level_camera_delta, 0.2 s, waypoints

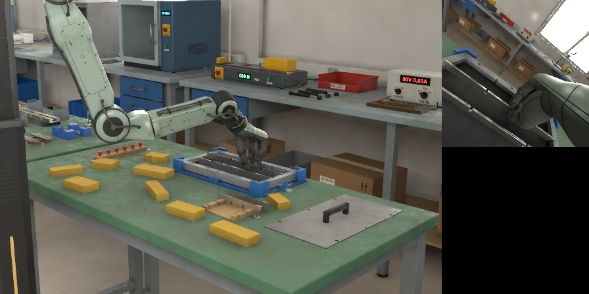R 96 584 1985, 5 100 5, 70 -7 71, 0, tips 19 48 148, 30 65 149, 8 66 149, -14 52 67. Base. Camera 624, 0 26 97, 100 0 0

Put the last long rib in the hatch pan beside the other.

R500503500t501516494i499492498m500494497r500500500 B500500500
